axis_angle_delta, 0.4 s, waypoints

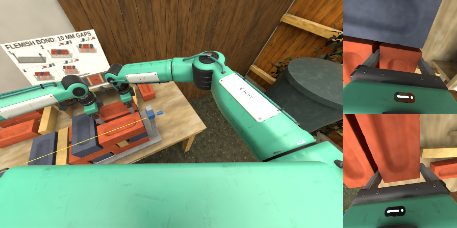R 539 231 216, 0 0 -100, 91 41 0, 106. L 474 377 214, 0 0 -100, 91 41 0, 102. Base. Head -1 56. Camera 128 4 737, 56 -1 -83, -1 -100 0

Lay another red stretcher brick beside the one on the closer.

right position: -0.1 -0.1 -0.5; rotation: 0.97 0.22 -0.02 0.3; gripper: 11.0
left position: 0.0 -0.1 -0.4; rotation: -0.71 0.69 -0.11 0.1; gripper: 11.0
base: 0.0 0.0 0.0
